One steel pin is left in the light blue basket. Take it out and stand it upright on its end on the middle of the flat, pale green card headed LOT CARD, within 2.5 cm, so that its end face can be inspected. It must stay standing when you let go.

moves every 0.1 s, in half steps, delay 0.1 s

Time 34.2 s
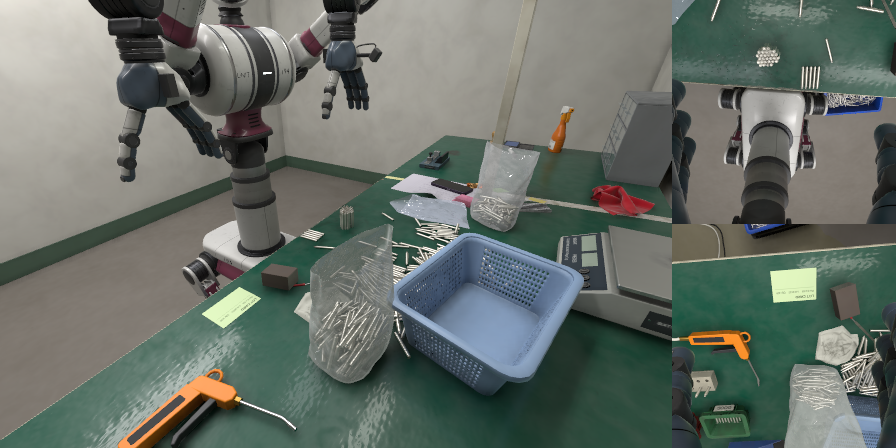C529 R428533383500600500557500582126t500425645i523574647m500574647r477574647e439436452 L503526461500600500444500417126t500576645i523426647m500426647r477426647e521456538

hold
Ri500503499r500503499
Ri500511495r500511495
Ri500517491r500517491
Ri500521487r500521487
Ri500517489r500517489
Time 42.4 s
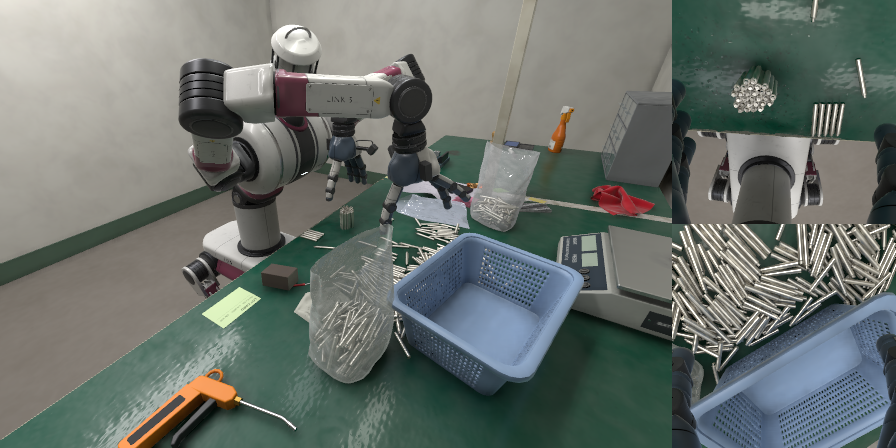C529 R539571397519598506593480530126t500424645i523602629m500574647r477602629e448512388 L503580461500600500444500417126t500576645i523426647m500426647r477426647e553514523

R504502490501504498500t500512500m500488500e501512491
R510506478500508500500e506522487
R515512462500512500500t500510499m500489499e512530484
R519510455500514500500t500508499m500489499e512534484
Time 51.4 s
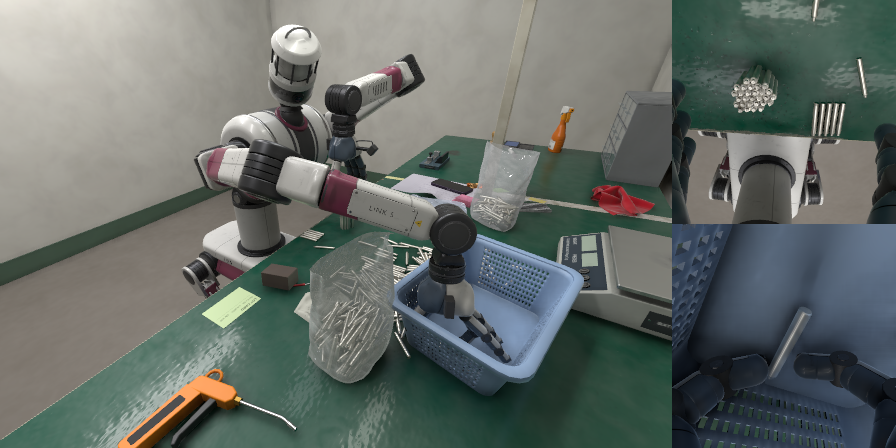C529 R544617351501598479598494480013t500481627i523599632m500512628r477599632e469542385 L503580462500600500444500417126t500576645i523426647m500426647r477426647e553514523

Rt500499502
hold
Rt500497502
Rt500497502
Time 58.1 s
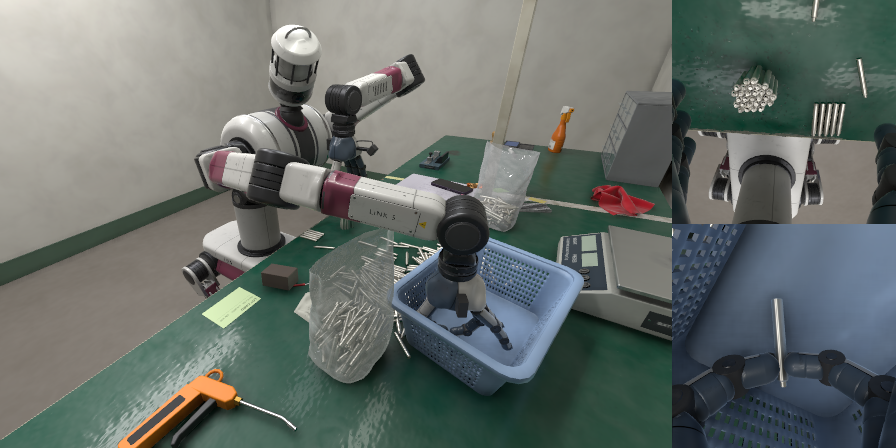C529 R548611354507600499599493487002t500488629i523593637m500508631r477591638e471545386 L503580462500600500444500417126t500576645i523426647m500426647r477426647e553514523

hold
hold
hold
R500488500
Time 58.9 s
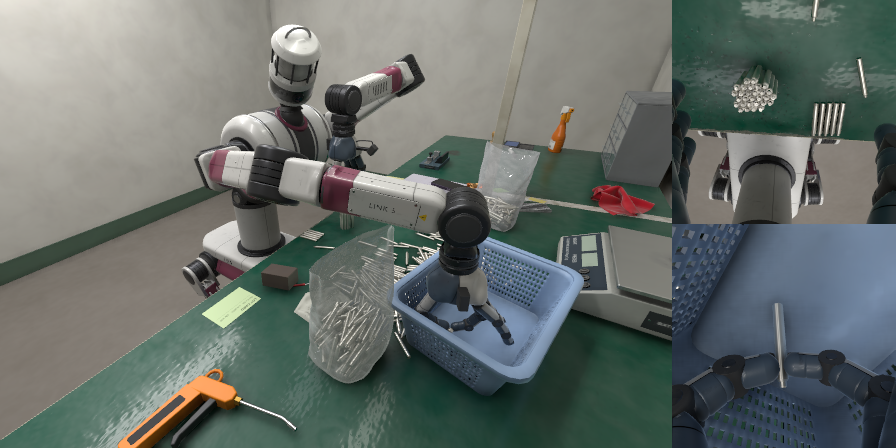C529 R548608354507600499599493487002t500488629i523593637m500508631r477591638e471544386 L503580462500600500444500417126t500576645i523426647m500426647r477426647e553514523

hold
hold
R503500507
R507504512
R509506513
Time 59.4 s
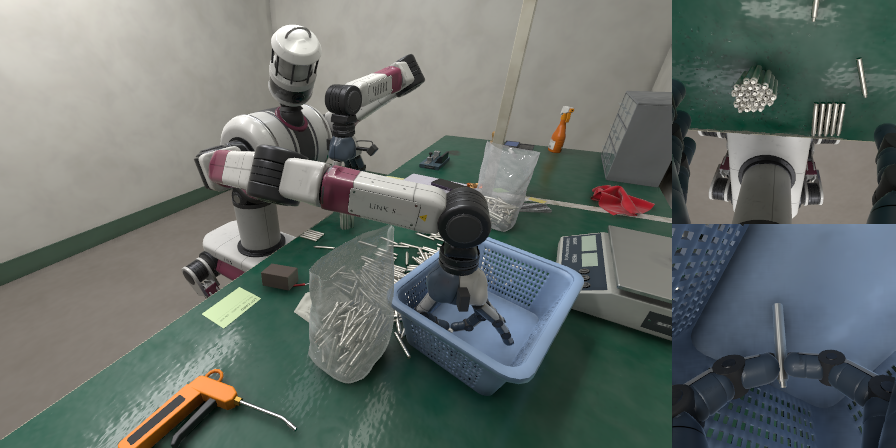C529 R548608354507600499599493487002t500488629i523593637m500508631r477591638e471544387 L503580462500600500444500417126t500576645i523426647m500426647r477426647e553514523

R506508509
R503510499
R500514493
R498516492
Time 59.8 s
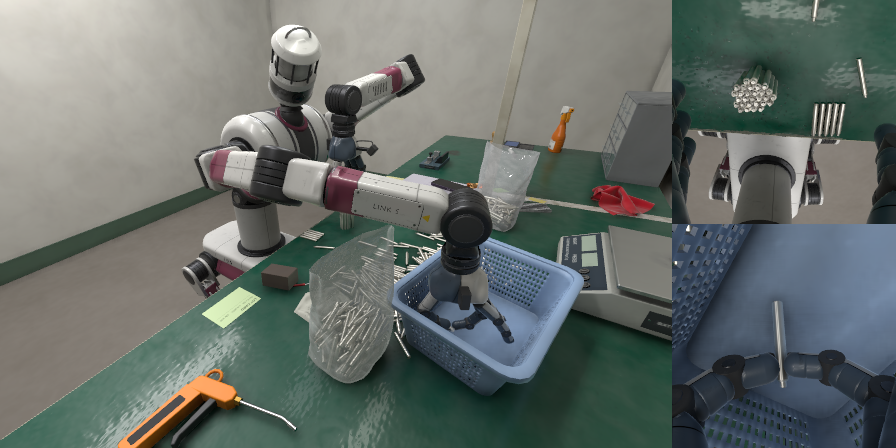C529 R549610356507600499599493487002t500488629i523593637m500508631r477591638e473544387 L503580462500600500444500417126t500576645i523426647m500426647r477426647e553514523

R498516492
R499518494
R498522499
R497520501
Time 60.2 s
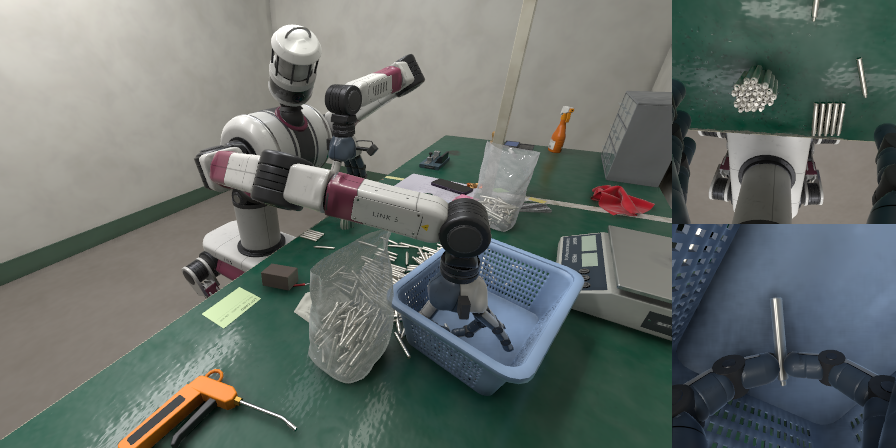C529 R549613355507600499599493487002t500488629i523593637m500508631r477591638e473547387 L503580462500600500444500417126t500576645i523426647m500426647r477426647e553514523

R498514499
R500510500
R500508500
R500506500
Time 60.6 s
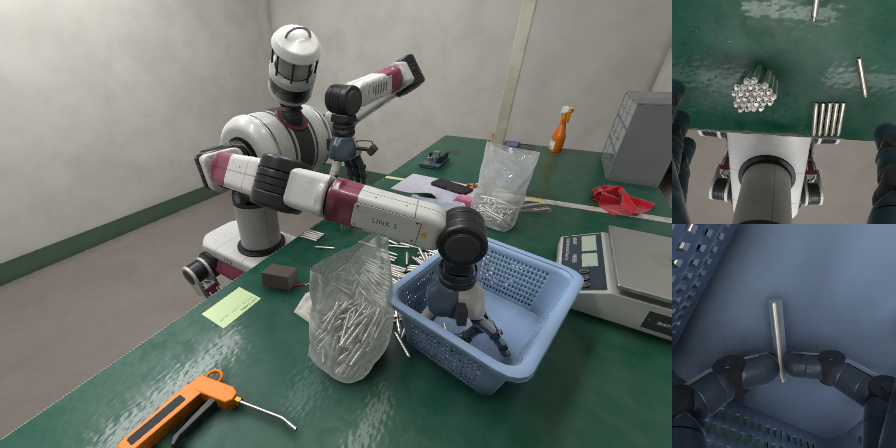C529 R549617355507600499599493487002t500488629i523593637m500508631r477591638e473548387 L503580462500600500444500417126t500576645i523426647m500426647r477426647e553514523

Rt500503498m500497499r500500501
R500504500i500503498m500496499r500499501
Ri500502499r500497502
Ri500501499
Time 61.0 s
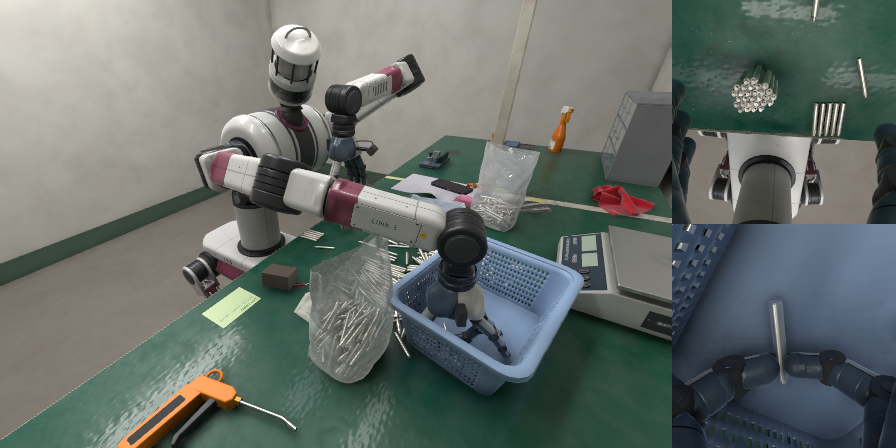C529 R549617355507600499599493487002t500488628i523593638m500508631r477591638e473548387 L503580462500600500444500417126t500576645i523426647m500426647r477426647e553514523

Rt500501500i500499501m500499500r500501500
Rt500499500m500501500r500502499
Rt500497500i500498501m500502500r500502499
Rt500496500i500499500m500504500
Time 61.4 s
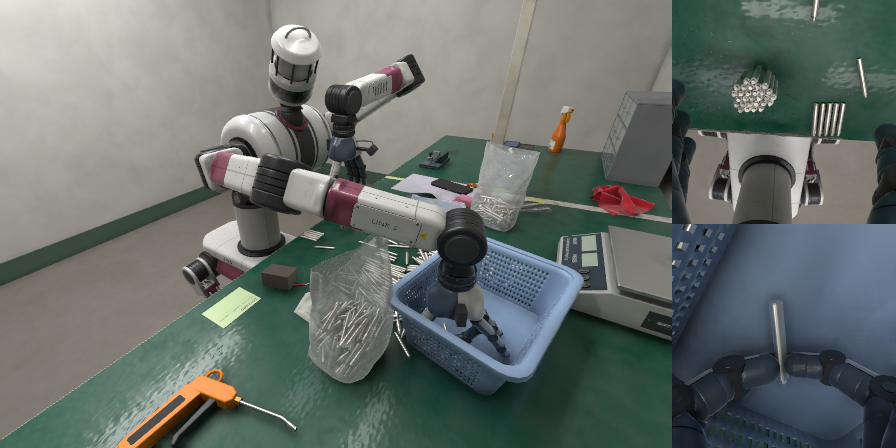C529 R549617355507600499599493487002t500488628i523593637m500508631r477591639e473548386 L503580462500600500444500417126t500576645i523426647m500426647r477426647e553514523

Rt500495500m500505500
Rt500494501i500503498m500508500r500504497
Rt500494501i500508494m500506500r500509493
Rt500494501i500508494r500510492
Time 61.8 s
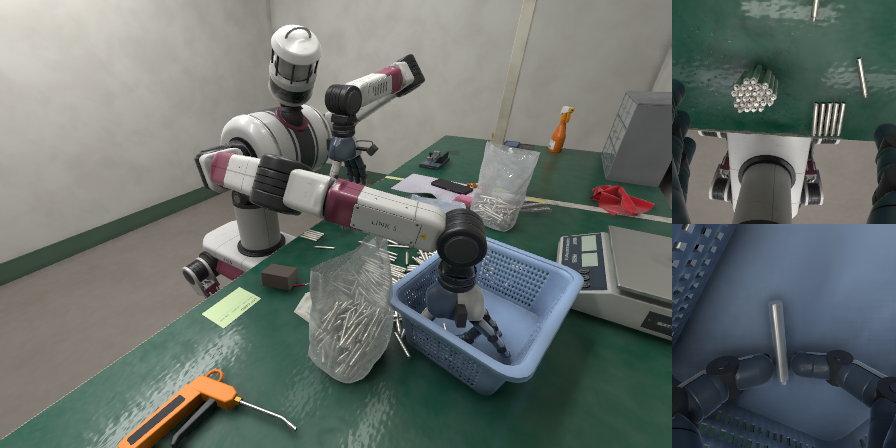C529 R549617355507600499599493487012t500484628i523593637m500513631r477592638e473548386 L503580462500600500444500417126t500576645i523426647m500426647r477426647e553514523

Ri500507494
Rt500496501
Rr500503498
hold
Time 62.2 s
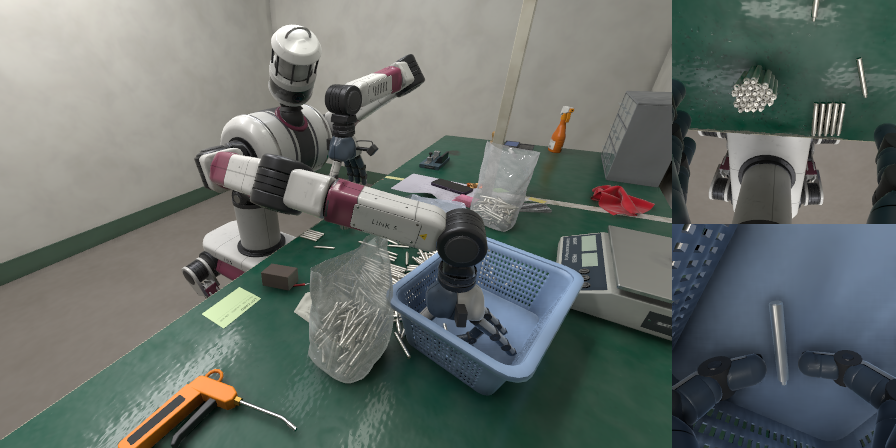C529 R549617355507600499599493487020t500479628i523601630m500517631r477600631e473548386 L503580462500600500444500417126t500576645i523426647m500426647r477426647e553514523

Rt500499502i500501499r500503497
Rr500501499
Rr500499500
Rt500500501r500503497
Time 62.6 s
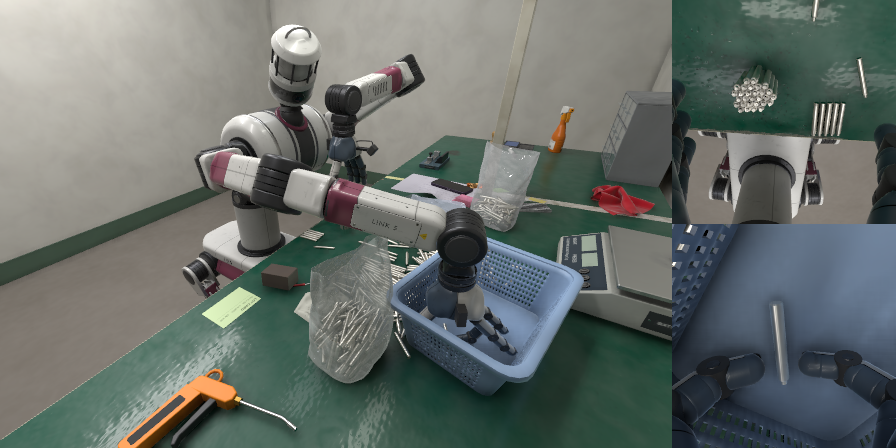C529 R549617355507600499599493487021t500478629i523602629m500517631r477601631e473548387 L503580462500600500444500417126t500576645i523426647m500426647r477426647e553514523

hold
Rr500503498
Rt500501501r500503498
hold
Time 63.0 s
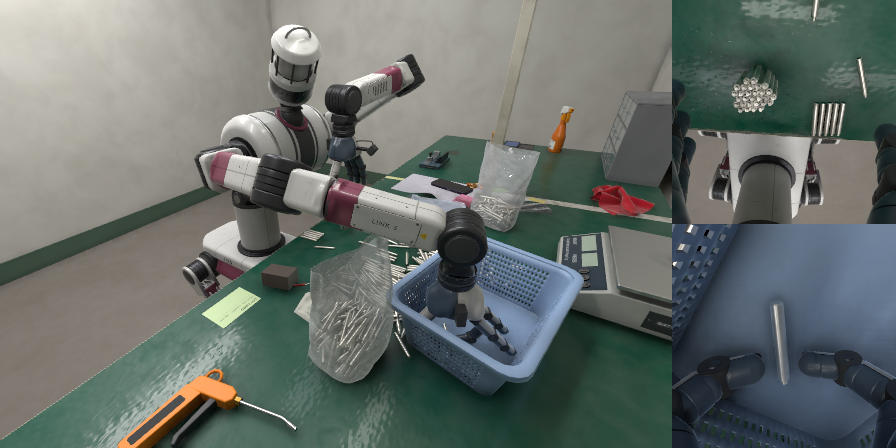C529 R549617355507600499599493487021t500479629i523602629m500517631r477601631e473548387 L503580462500600500444500417126t500576645i523426647m500426647r477426647e553514523

hold
Rr500501499
Rr500502498
Rt500501500
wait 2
Rt500504500m500497500r500502498
Rt500505500m500495500
Rm500495500
Rt500504500m500495500
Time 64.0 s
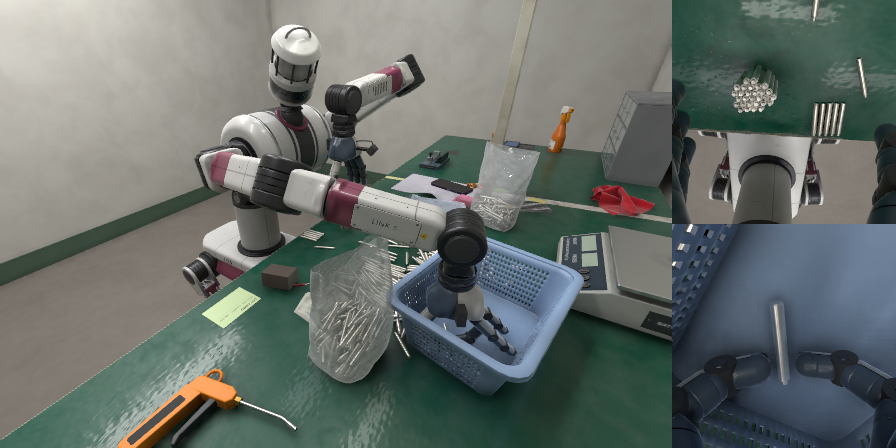C529 R549617355507600499599493487013t500483629i523602629m500514631r477600631e473548387 L503580462500600500444500417126t500576645i523426647m500426647r477426647e553514523

Rt500503500m500495500
Rt500503500m500495500
Rt500504500m500495500
Rt500504500m500495500
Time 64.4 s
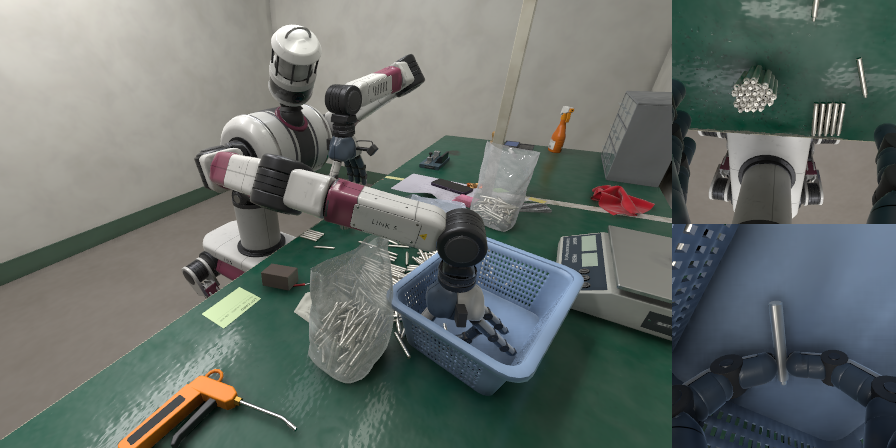C529 R549617355507600499599493487004t500487629i523602629m500509631r477600631e473548386 L503580462500600500444500417126t500576645i523426647m500426647r477426647e553514523

Rt500500499m500498498r500502498
Rt500501498i500496503m500495496r500499500
Ri500494505r500496503
Rt500503498i500494505m500495497r500495504
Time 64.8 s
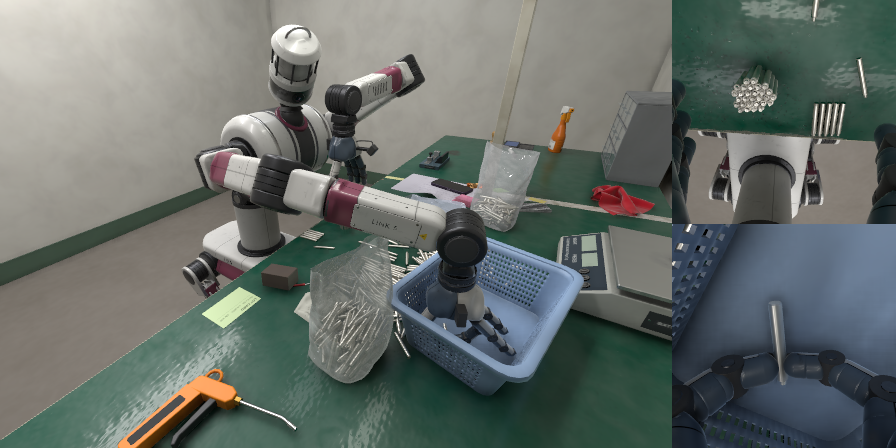C529 R549617355507600499599493487002t500487629i523601630m500507630r477598633e473548386 L503580462500600500444500417126t500576645i523426647m500426647r477426647e553514523

Ri500494505m500495498r500497503
Rt500503499i500494505r500499501
Ri500493505r500499500
Ri500493504r500499501
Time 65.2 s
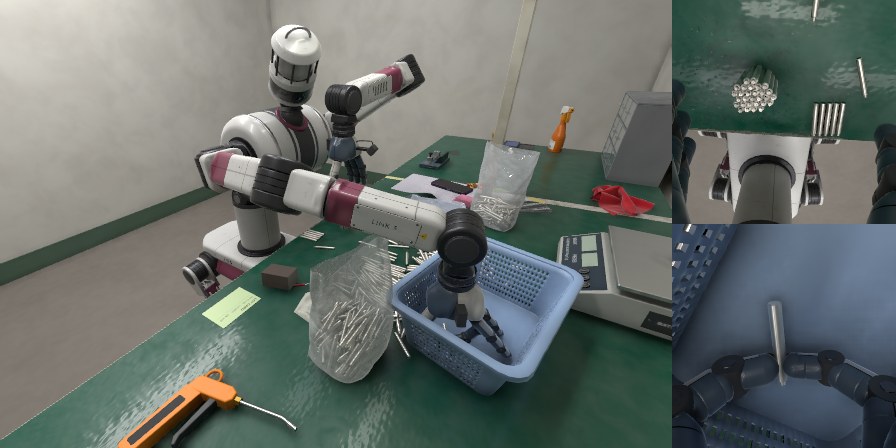C529 R549617355507600499599493487002t500487628i523594636m500507630r477593637e473548386 L503580462500600500444500417126t500576645i523426647m500426647r477426647e553514523

R500498500i500493504r500498501
R500496500i500493504r500496502
Rr500497502
R502498501500502500500i500495503r500496502
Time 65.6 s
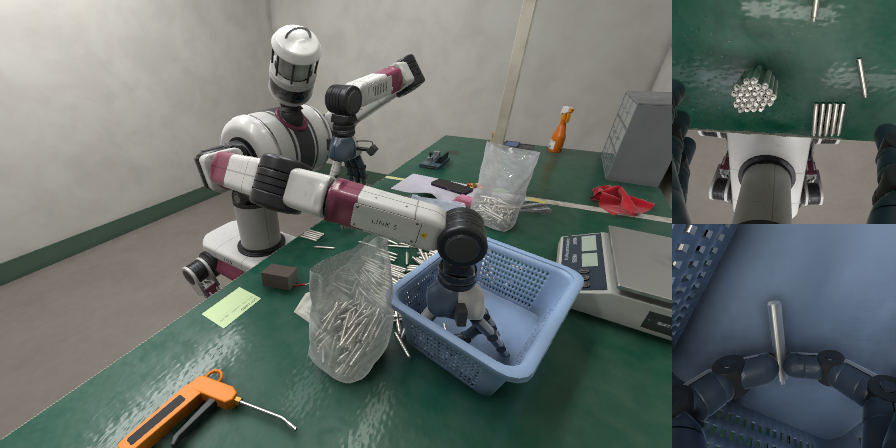C529 R549617355507600499599493487002t500487629i523587640m500507631r477589640e473548386 L503580462500600500444500417126t500576645i523426647m500426647r477426647e553514523

R503500502r500496502
R503500502
R502500504r500496502
R502500504
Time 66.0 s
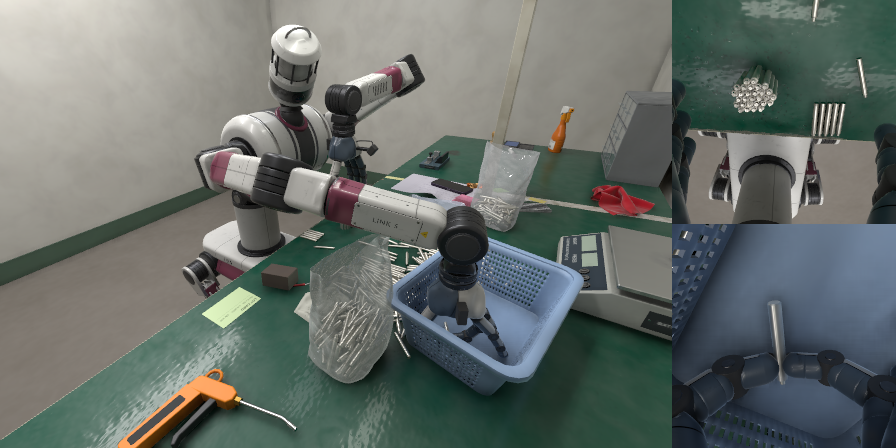C529 R549616355507600499599493486002t500487629i523584642m500507631r477585641e473548387 L503580462500600500444500417126t500576645i523426647m500426647r477426647e553514523

hold
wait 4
Rt500502499i500499500m500496498r500499500
R500498500i500502499m500497498r500502499
R500494500t500501500i500505497m500498499r500505497
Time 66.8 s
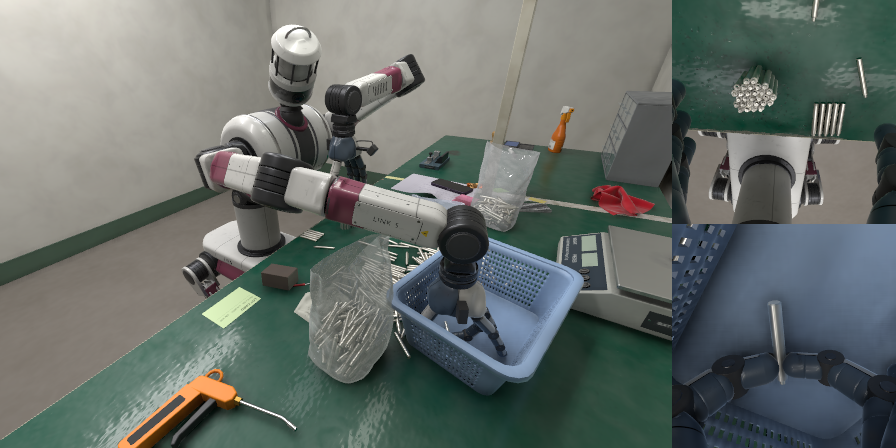C529 R550616355507600499599493486002t500487629i523584642m500507631r477583642e473547387 L503580462500600500444500417126t500576645i523426647m500426647r477426647e553514523

R500492500i500507496r500507496
R500490500i500507496r500507496
R500490500i500507496m500499499r500507496
R500490500i500505496r500505496e497500498
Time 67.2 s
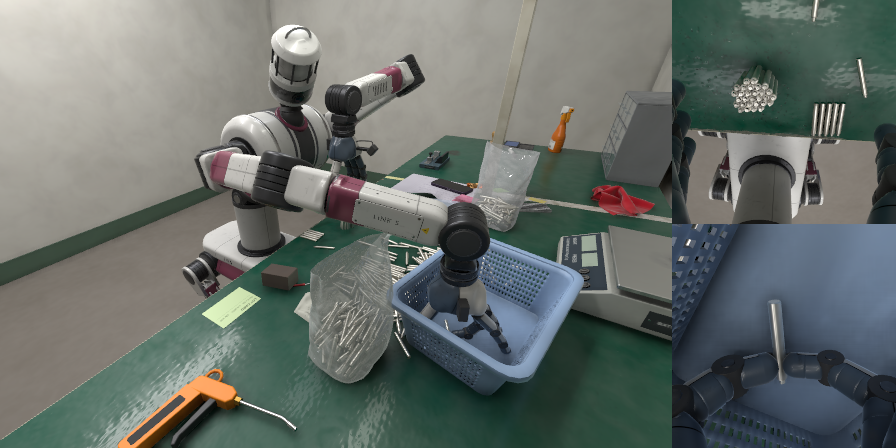C529 R550615355507600499599493486002t500487629i523590639m500507631r477590639e473547387 L503580462500600500444500417126t500576645i523426647m500426647r477426647e553514523

R500492500t500501499i500504497r500504497e497502498
R500494500r500503497
R502490501498498499500i500503498m500499500r500503498
R501490503
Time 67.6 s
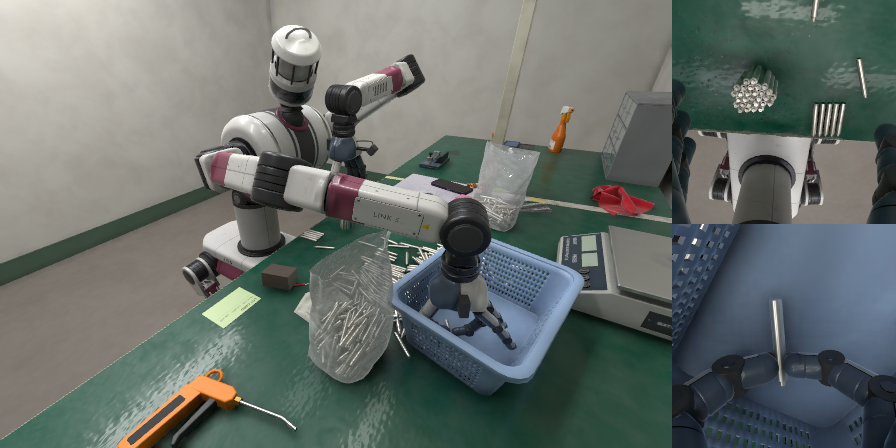C529 R550613355507600499599493486002t500487629i523596635m500507631r477595635e473546387 L503580461500600500444500417126t500576645i523426647m500426647r477426647e553514523

Ri500501499r500502499
R500500500i500501499
hold
Rr500501499
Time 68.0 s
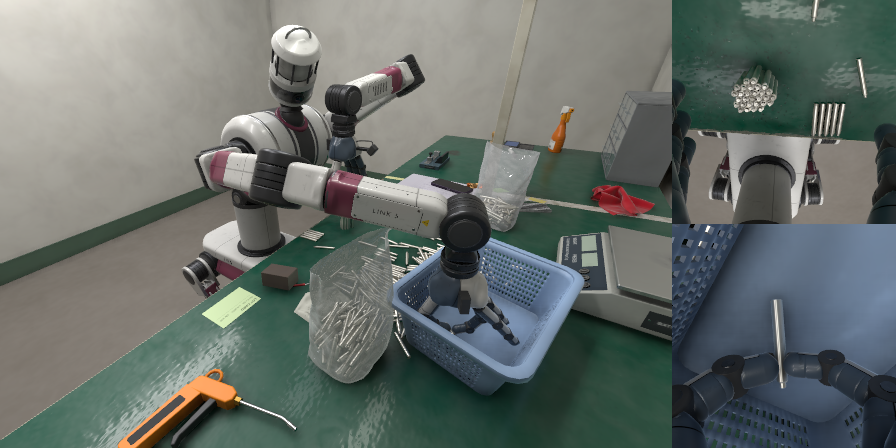C529 R550612356507600498599493487002t500487629i523597633m500507631r477598633e472545387 L503580461500600500444500417126t500576645i523426647m500426647r477426647e553514523

Rm500498498
Rt500503499i500497502m500495497r500499501
Rt500503498i500494505m500494496r500494505
Rt500504498i500494505
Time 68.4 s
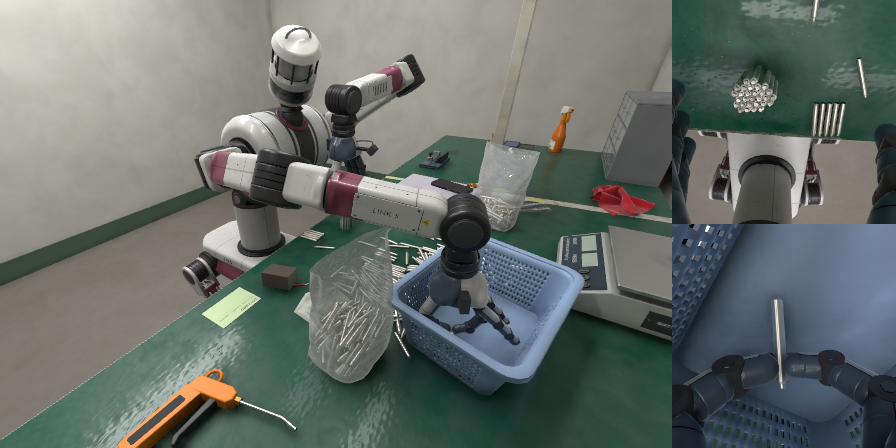C529 R550612356507600499599493487002t500487629i523597633m500507631r477599632e472545387 L503580462500600500444500417126t500576645i523426647m500426647r477426647e553514523

Ri500493505m500493497r500493505
Ri500494504r500495503
Ri500495503r500497502
R498496499i500495503r500495503
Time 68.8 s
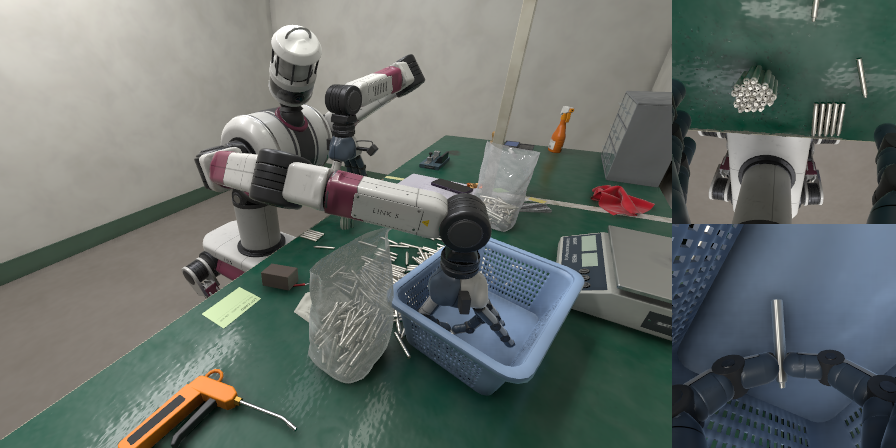C529 R550612356507600499599493487002t500487629i523590639m500507631r477591639e472545387 L503580462500600500444500417126t500576645i523426647m500426647r477426647e553514523

R495470497499502502500i500495503m500494496r500494504
R494440494496502500500
R499412502495502497500i500497502
R506400509493500496500
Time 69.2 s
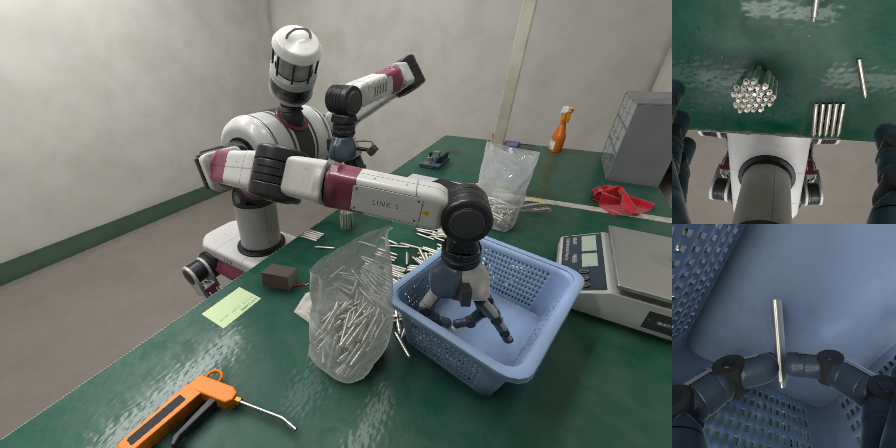C529 R549605355507600497599492487002t500487629i523585642m500507631r477585642e471542387 L503580461500600500444500417126t500576645i523426647m500426647r477426647e553514523

R511394516490500496500
R505396522489500498500i500500499r500501499e494450517
R486408541493494500500
R467426559494488501500i500500499r500500499
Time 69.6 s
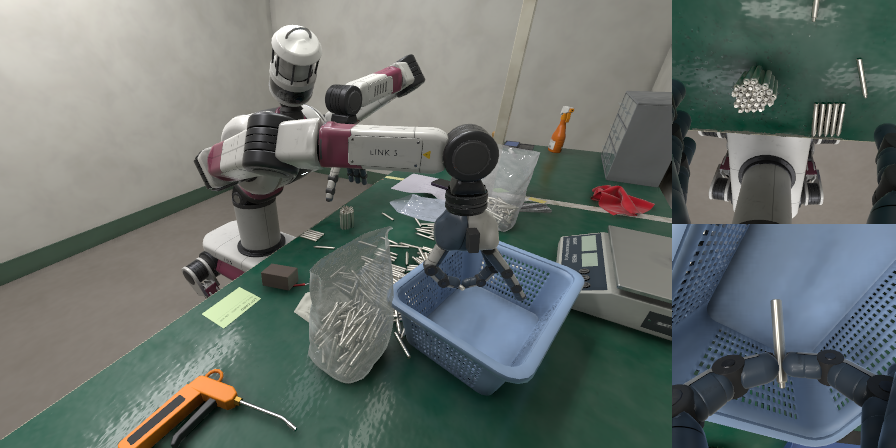C529 R550583358510599491599489487002t500487629i523583644m500507631r477584643e470530390 L503580462500600500444500417126t500576645i523426647m500426647r477426647e553514523

R450452575498486503500i500496502r500498501
R439474584500484507500i500495502r500496502e432464480
R434488588500482507500r500495502e437492469
R432496587502480508500e446518461
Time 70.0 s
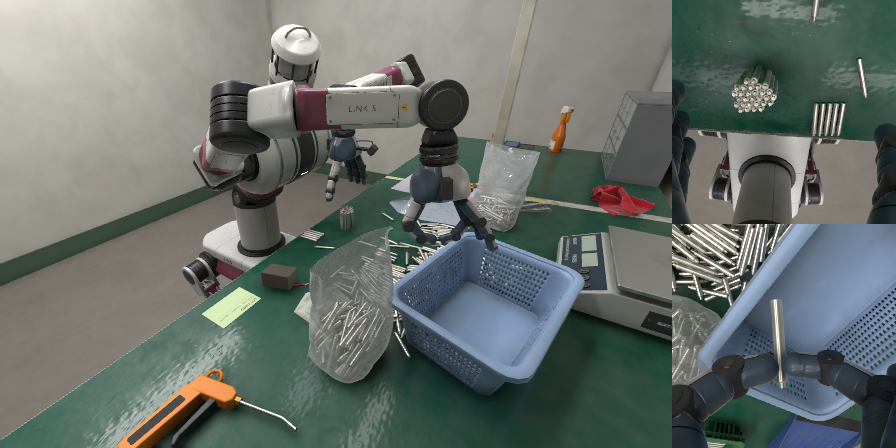C529 R541571373509599488600490497002t500487629i523580644m500507631r477583643e457519388 L503580462500600500444500417126t500576645i523426647m500426647r477426647e553514523

R432498587502480508500e455530462
R429498585502480508500r500498501e462524471
R423500576500478507500e458512480 L500498500500494500500e504504500
R416504565500474507500e452514479 L500496500501486503500e509510501
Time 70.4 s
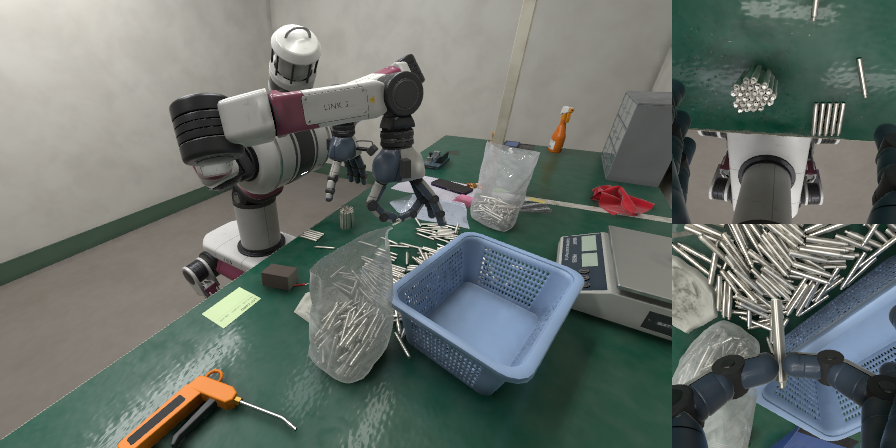C529 R526570392507599489599495512002t500487629i523578645m500507631r477579645e446523381 L503580462500600500444500417126t500576645i523426647m500426647r477426647e553514523

R405506544498470506500e440526471 L500496500501478503500e513518499
R398510518496464502500e422530469 L500496500500474504500e517526496
R399514490496462500500e408536472 L501494498500474504500e517530496
R403514474494462498500e402554471 L500494500500474504500e513528494
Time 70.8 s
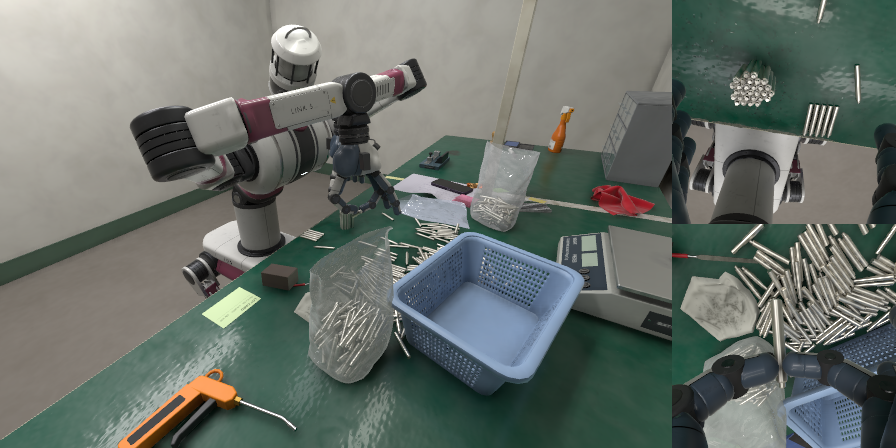C529 R506571401507599487594498534002t500487629i523578645m500507631r477577645e432527375 L503579462498600500456499410126t500576645i523426647m500426647r477426647e556518523

R405514459494464498500e396564477 L500494500502474504500e510522495
R408516446493464496500 L500494500502474504500
R411516443493462496500e380564502 L500494500500474504500
R410516445493464496500e384572511 L499494502500472504500e502498508
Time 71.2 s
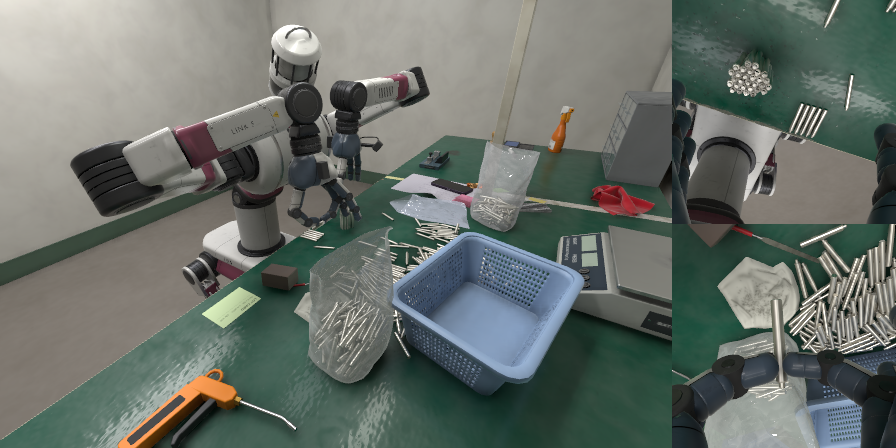C529 R487574393515598484581497559002t500487629i523578645m500507631r477577645e408539370 L503578461494600500475498403126t500576645i523426647m500426647r477426647e558522522

R411518446492464495500e382568525 L502494501500472504500
R415518448493464493500 L501492498500474504500e507508507
R420516458492466490500 L499492502500474504500e512522500
R427522465490466489500e397558558 L502496501501474506500e510516499
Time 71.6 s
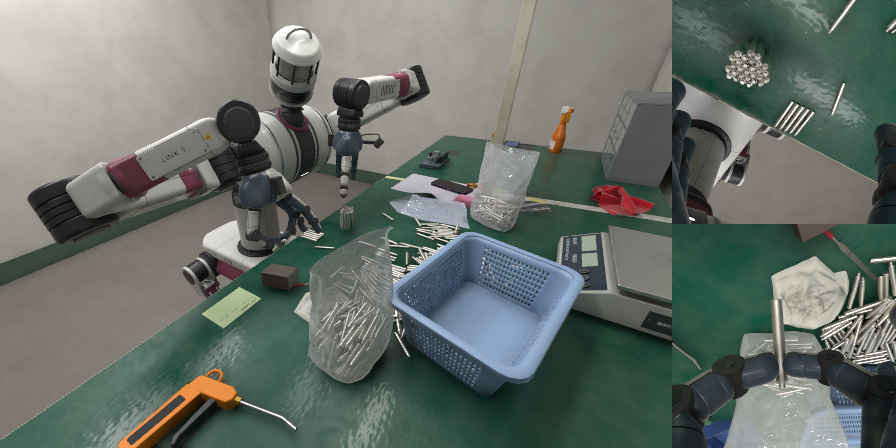C529 R468577382525596484561497579002t500487629i523578645m500507631r477577645e382553376 L503576462492600497495497400126t500576645i523426647m500426647r477426647e559522524

R437524472491466487500 L503496499502474504500
R441522481494468484500 L500492500501474503500
R449524491494470480500 L500494500500474504500
R459530498494470480500e430544581 L501496498500474504500
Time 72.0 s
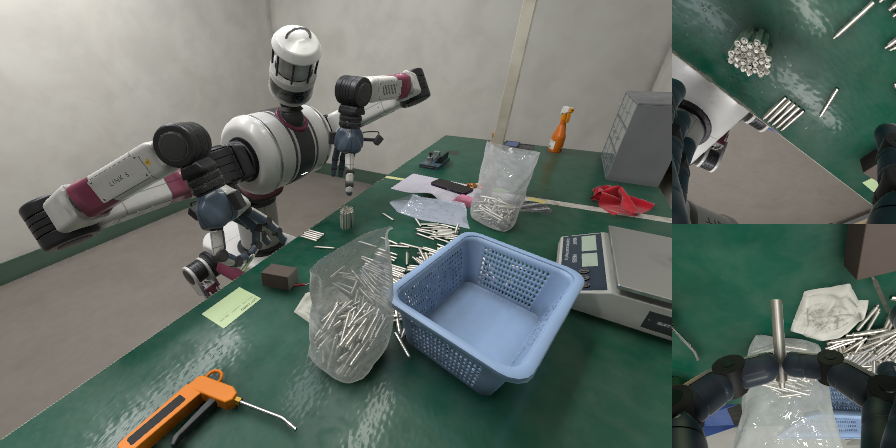C529 R454582376539591487540496592002t500487629i523578645m500507631r477577645e361565390 L503575462489599496515498401126t500576645i523426647m500426647r477426647e560523525

R465530506495470478500e437536583 L500494500500474504500
R468528513496472476500e447534583 L499492502500472504500
R473528516496474476500 L501494503501472506500e504506505
R476532515499474476500e467536574 L502496501501474506500e510520499
